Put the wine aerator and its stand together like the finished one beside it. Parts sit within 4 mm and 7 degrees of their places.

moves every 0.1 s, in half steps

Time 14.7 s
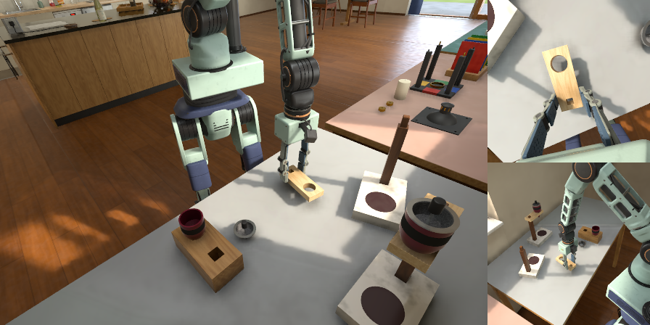C537 R531620396500600500411500455049e516471431

R544412484499532502500
R553414483499534502500
R561416479500534500500
R563422478500532500500
R566422475498534499500
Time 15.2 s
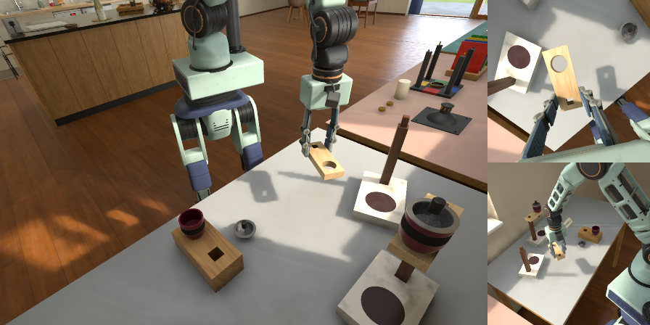C537 R546597391500600500401500485049e519463445

R566426477500534500500
R570426476500534500500
R573430475500534500500
R573432473498534499500
R576432472498534499500
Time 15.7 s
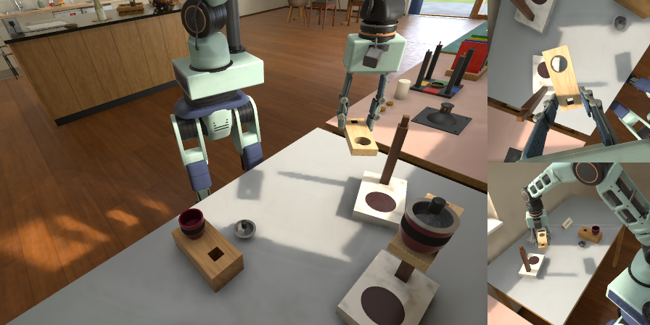C537 R565577385500600500402500518049e524465450

R578438473500534500500
R580444471500532500500
R573464475498528499500
R559486479498524499500
R537508486499518497500e527534490
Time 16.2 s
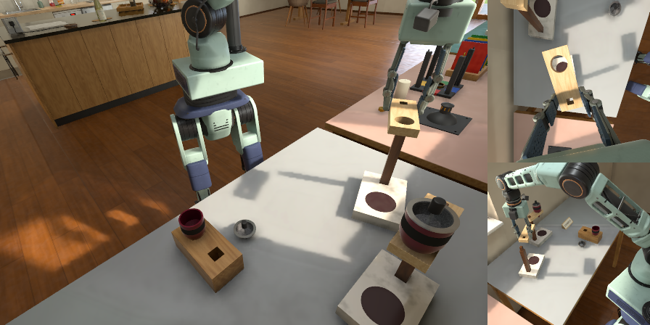C537 R585564378499600500410499544049e533476446

R518522492499512497500e518520498
R507516498
hold
hold
R508500513
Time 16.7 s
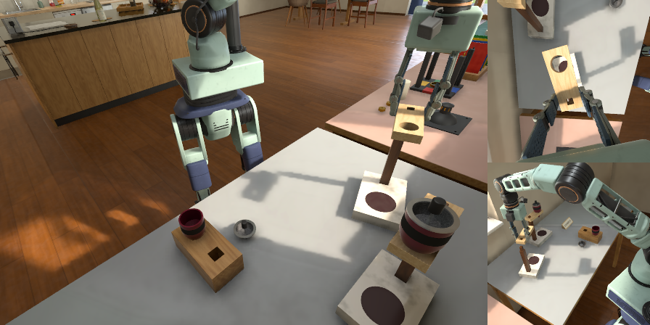C537 R587567377500600500413500549049e535478445

R516502527
R515506529
R509512522
R505514510
R503514503
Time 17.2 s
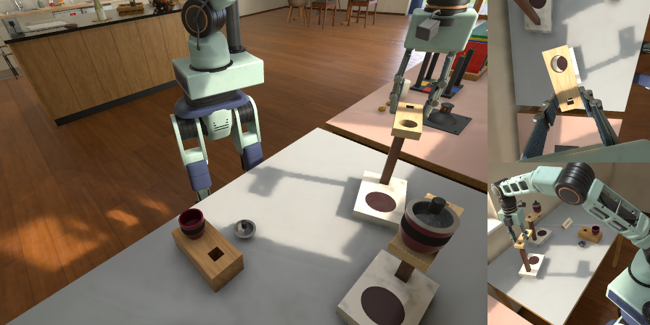C537 R590570383500600500413500549049e536478449

R500516500
R498520499
R500524500
R502524501
R500520500
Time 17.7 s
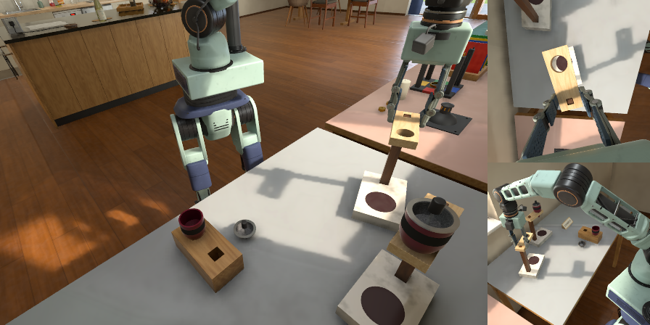C537 R591575383500600500413500549049e538479448

R499514502
R500508500
R500502500
hold
hold
R500502500500500500519
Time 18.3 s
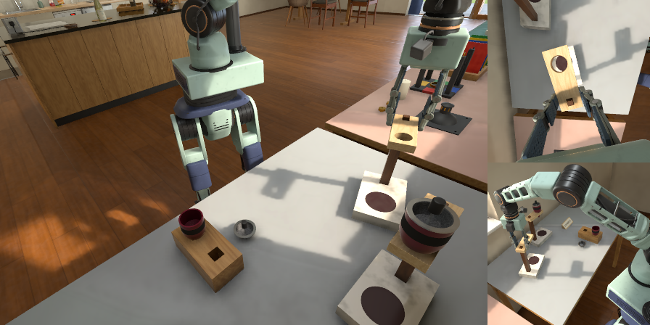C537 R590577383500600500413500549049e538480448

hold
hold
hold
hold
hold
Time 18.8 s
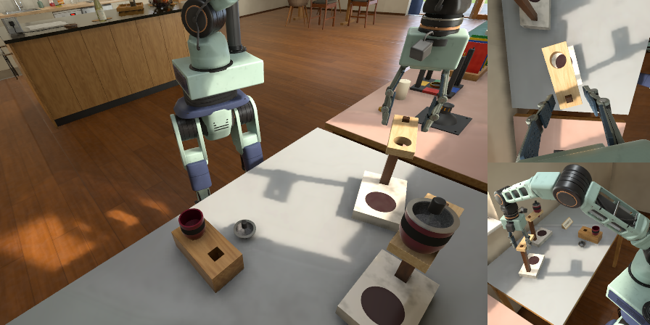C537 R590577383500600500413500549068e538480448

R500488500
R500466500
R489448496500500500512
R469440491
R441450481
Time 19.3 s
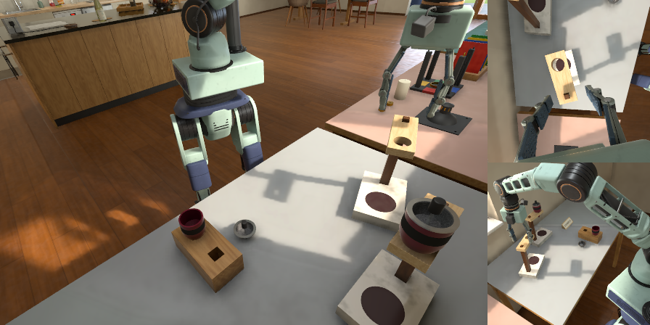C537 R588568382500600500413500549079e535475449

R413470475
R400488471
R396500469
R396508469
R396512471e469480491
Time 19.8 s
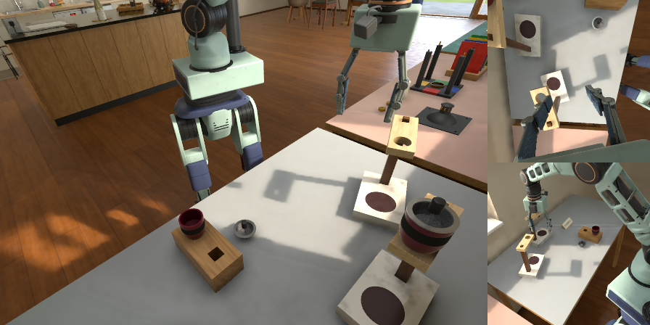C537 R561565374501600500413500549080e522465447

R398514472
R396516469
R396518469
R398520470
R398522472
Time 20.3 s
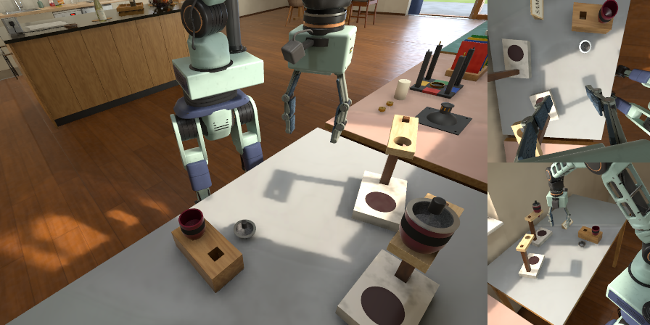C537 R530570365501600500413500549080e514461442

R400524471
R400526471
R398528470
R398530472
R402530471500498500500e477516462
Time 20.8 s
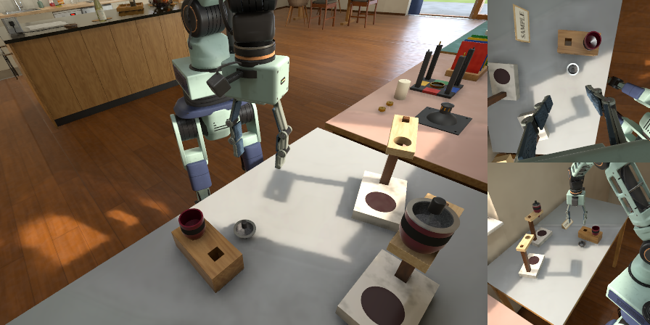C537 R505577358500600500413500549080e505462433

R402532471e477520458
R404536472
R404538472
R406544473
R415548476
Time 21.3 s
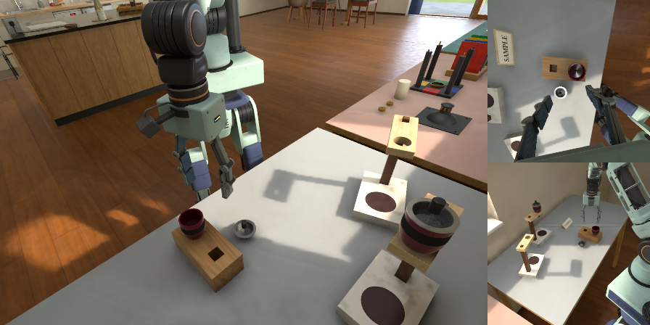C537 R475589349500600501413500548080e496469420

R429548479
R452544485
R471538492
R489524496
R498510499
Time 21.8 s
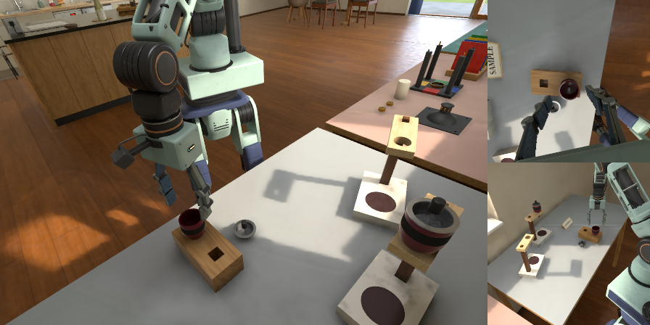C537 R466598346500600500412500548080e491476412

hold
hold
R500500500
R500508500
R499522502
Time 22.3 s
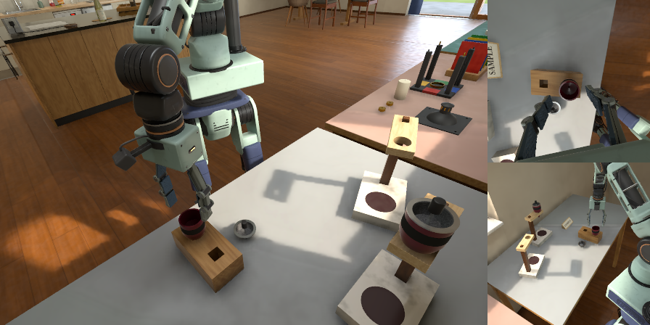C537 R466599346500600500412500548080e491476411

R499536502
R498544499
R498542499
R500532500
R501524503500500500460
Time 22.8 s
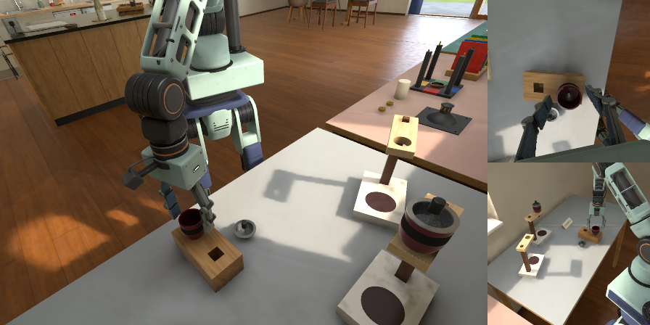C537 R466610346500600500412500548080e490481407

R500514500500502500460
R500508500500502500460
R500502500500500500460
R500500500500500500460
R500500500500500500490
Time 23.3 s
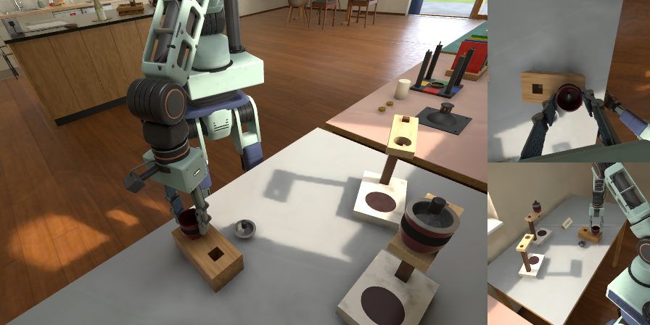C537 R466611346500600500413500549053e490482406

R500500500500500500490
R500500500500500500490
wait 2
R500480500
R500456500
R504428501
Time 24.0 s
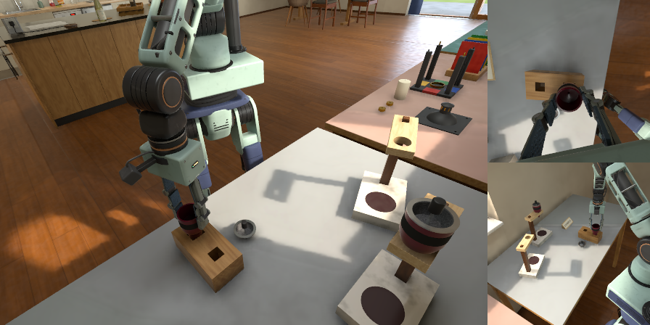C537 R466605346500600500413500549053e490480408

R512414502
R537412505
R559422508e533466544
R579430511503500499500
R584440513
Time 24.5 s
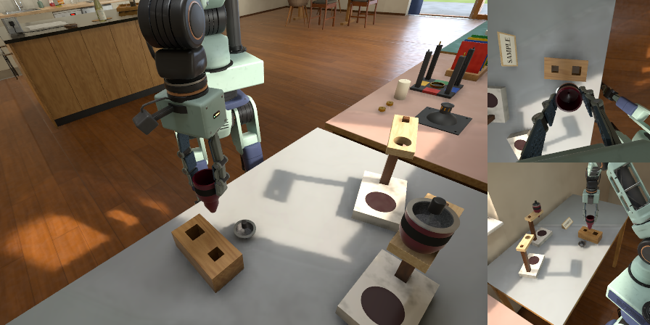C537 R480583349500600501413500549053e496469420

R587448512503500499500
R591450512
R593454512503498499500
R595456515503500499500
R593460514503500499500
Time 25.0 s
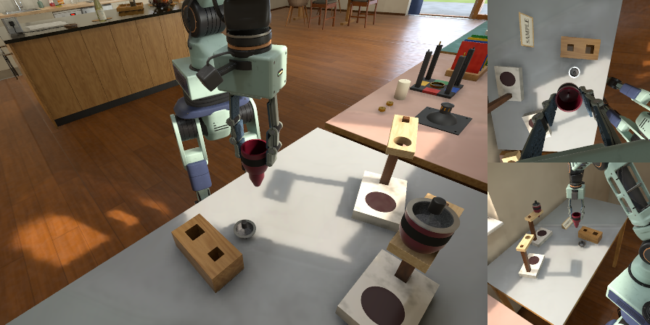C537 R503571352501600502413500549053e504464430

R596460515
R595462515503500499500
R599462514503500497500
R599466514
R595468513e534512512
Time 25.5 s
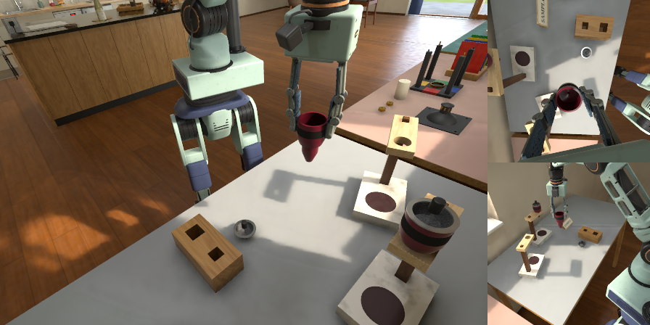C537 R532560357502600504413500549053e511464435

R597470514501500498500
R601472515503500499500
R599474514
R599476514501500498500
R601480515501500496500
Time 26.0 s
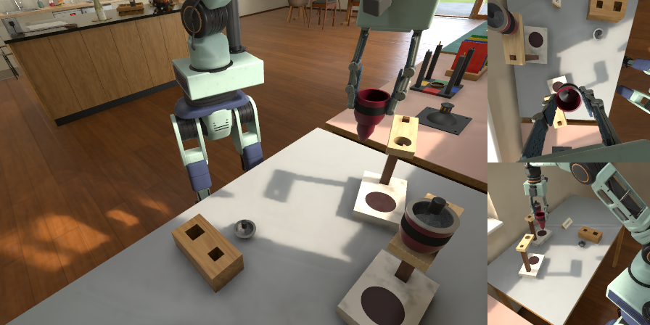C537 R560552361503600506413500549053e520470436

R601486515
R587502512503500499500
R575512510
R547520506
R520522503
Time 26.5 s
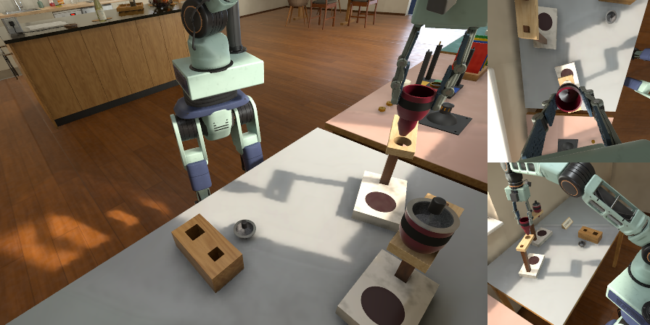C537 R579555364503600507413499549053e529481432

R506514502
R502504501501500498500
R500500500
hold
hold
hold
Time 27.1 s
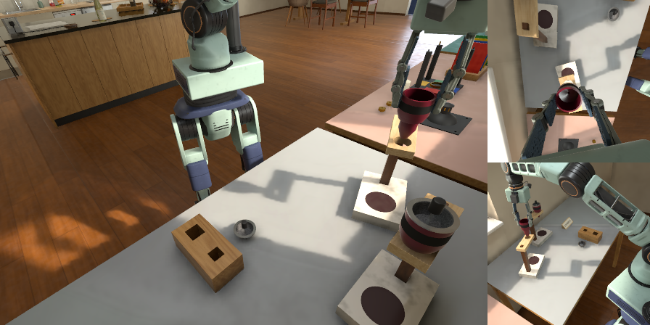C537 R580556364504600508413500549053e529481432

R502514501
R502530501
R504540501
R504538501
R501532503
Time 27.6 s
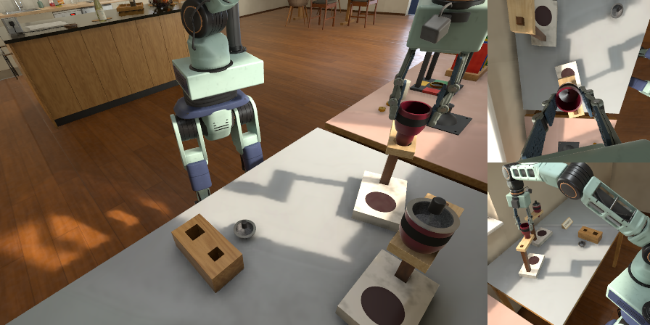C537 R580562364504600508413499549053e530483432

R499524502
R499522502
R501520503
R502516501
R500512500
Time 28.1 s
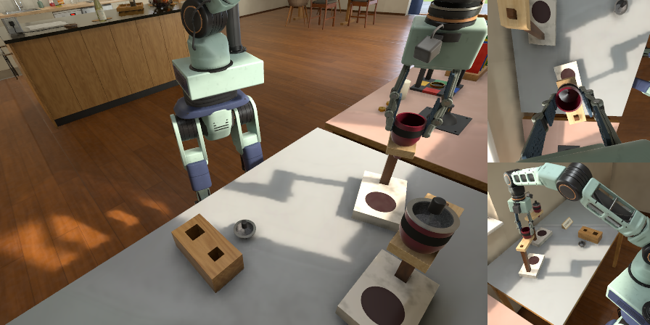C537 R581569365504600508413500549053e531484432

hold
hold
hold
R500502500500500500519
hold
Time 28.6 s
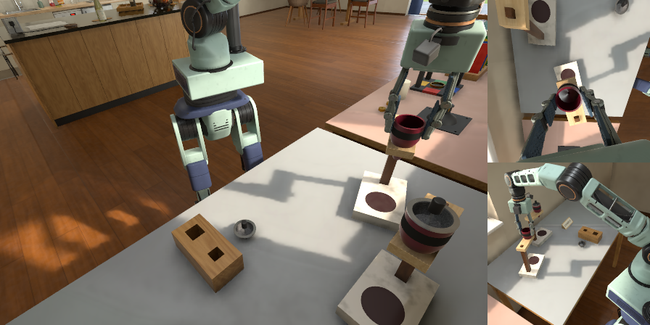C537 R580570365504600508413500549058e531484432

hold
hold
R500496500
R499478497
R497458497500500500470
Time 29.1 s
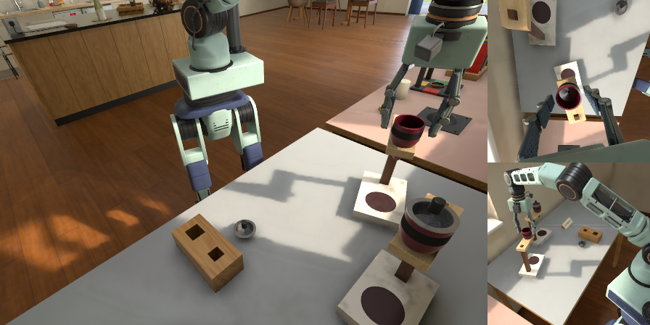C537 R580567364504600508413500549072e531484432

R487442493e492484506
R473440492e487476508
R444466490e477468511
R416498487497500501500e467458514
R405522487e466460513
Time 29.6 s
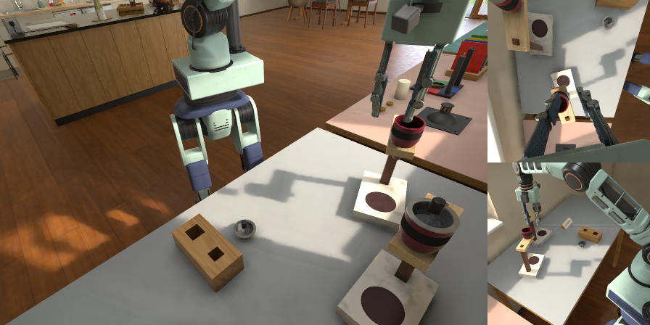C537 R566559362504600506413501549042e526476434

R402534490497500501500
R403544491
R404548489499500504500
R408552490499500504500
R412552490497500503500
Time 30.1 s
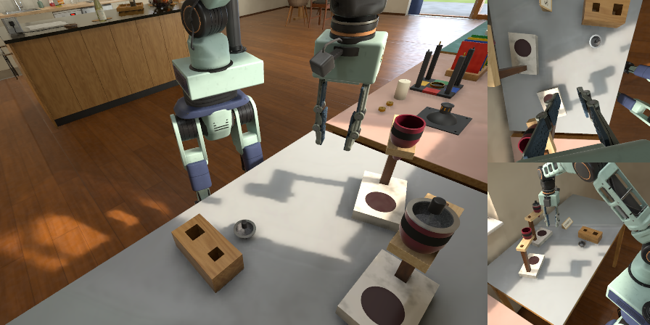C537 R540572359503600505413500549042e518469434

R412554492
R412556492497500501500
R412562492
R416562491497500501500
R416564491497500503500
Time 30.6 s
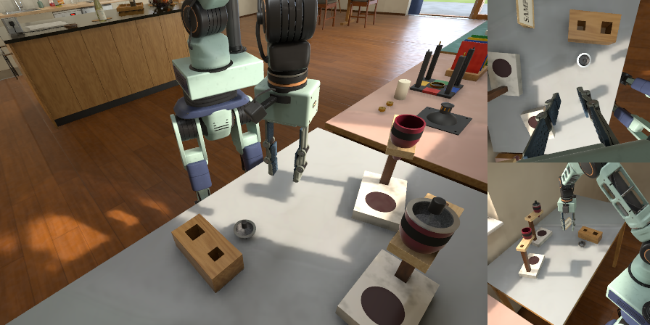C537 R516588356502600502413500549042e511470428

R420566492e488520468
R424568494497500501500
R428570493497500501500
R441568494
R457564495497500501500
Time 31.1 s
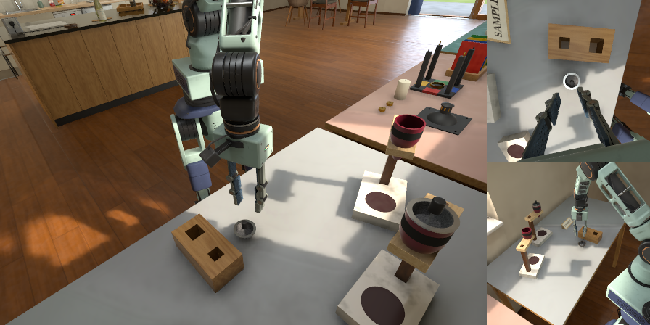C537 R497607354501600501413500549042e506476418

R475550498
R487534500
R496516499
hold
hold
hold
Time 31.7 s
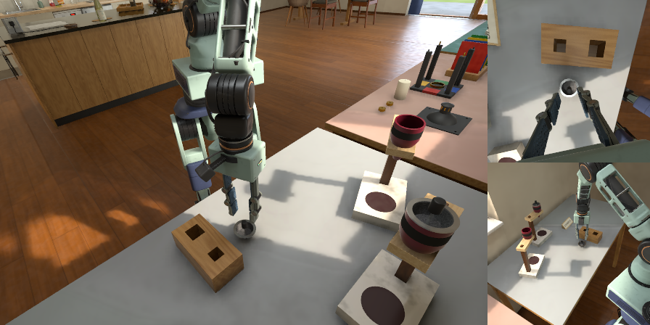C537 R494614354500600500413500549042e505480413

hold
R499520502
R499540502
R500544500
R500536500499500502460
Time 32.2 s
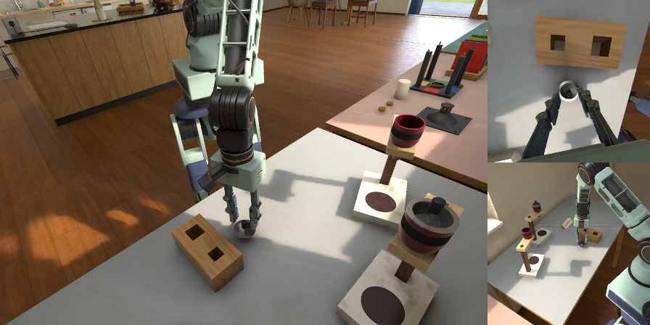C537 R494621354500600500413500549042e505484411

R500524500499500502460
R502514501500500500460
hold
hold
hold
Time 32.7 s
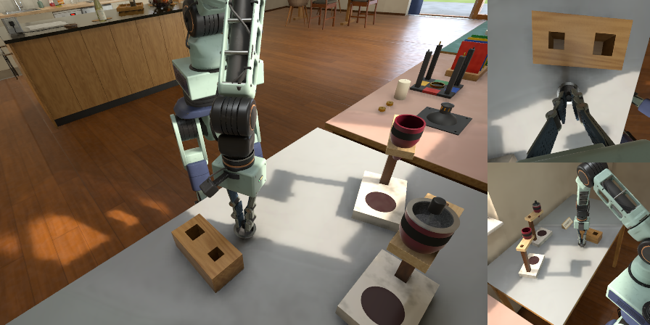C537 R494624354500600500413500549013e505487409

R503480499
R508456501
R525434502
R541420504503500499500
R555418507
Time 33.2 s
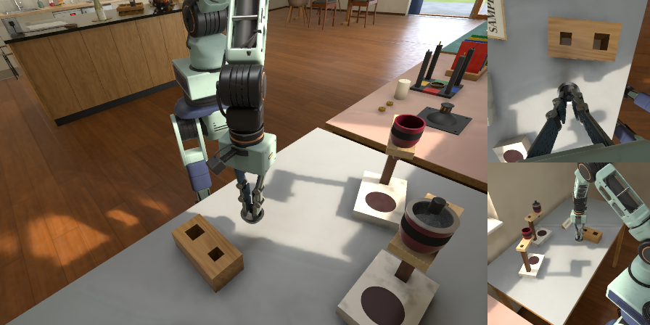C537 R501608355500600500413500549012e507479416

R563418508
R571422509503500499500
R574426507
R574432507503500499500e525484537
R575432506503500499500
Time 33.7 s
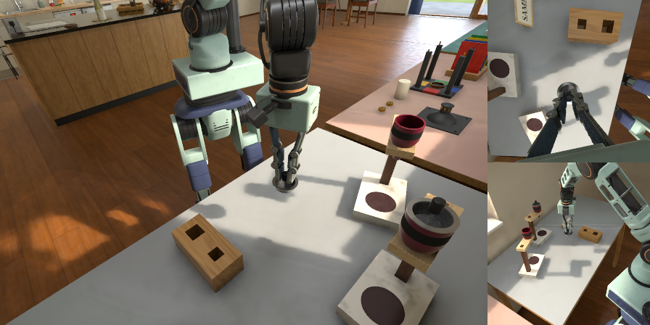C537 R521588357501600502413500549012e513471428

R578432509
R580432508503500499500
R580436508
R580438508503500499500
R582438508
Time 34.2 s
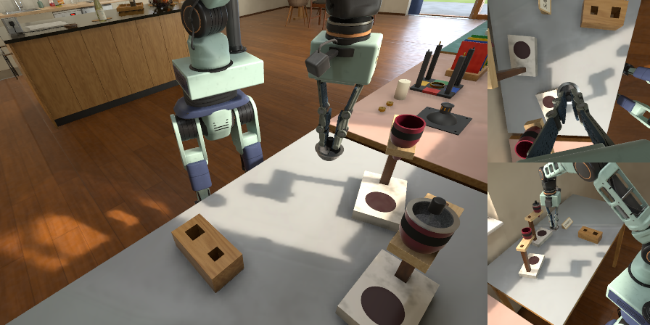C537 R540571359502600504413500549012e518469435

R584440509503500499500
R584444509503500499500
R588446510
R586448510501500496500
R586454508
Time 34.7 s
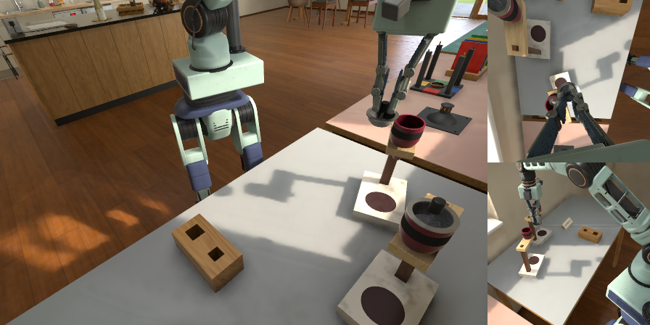C537 R566554362503600506413500549012e523473436

R583470506503500499500
R572488507503500499500
R547506504
R522518504
R508516501
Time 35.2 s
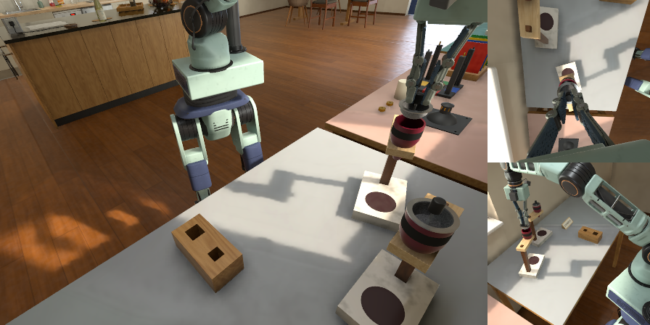C537 R580553364503600507413500549012e529481432

hold
hold
hold
hold
R498510499
R498518499
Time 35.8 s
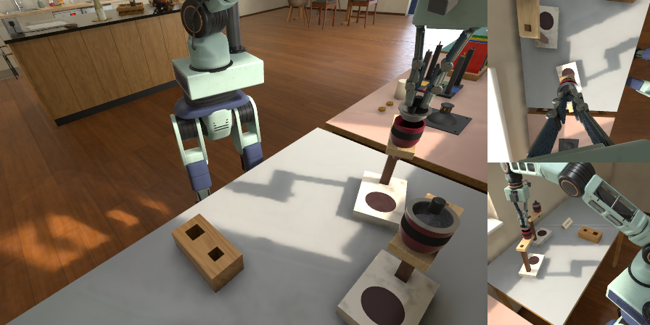C537 R580555364504600507413500549012e529481432

R499520502
R501520503
R501520503
R500518500
R500514500
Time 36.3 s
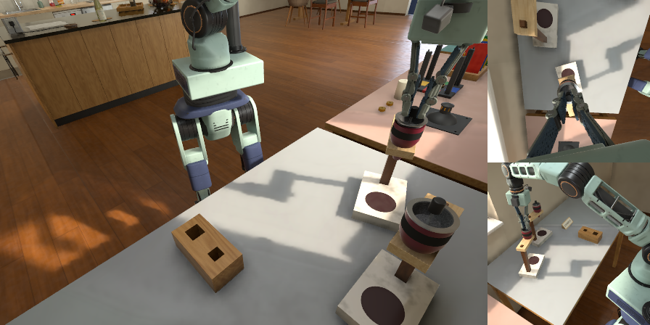C537 R580560364504600507413500549012e530482433

R500512500
hold
hold
hold
R500502500500500500519
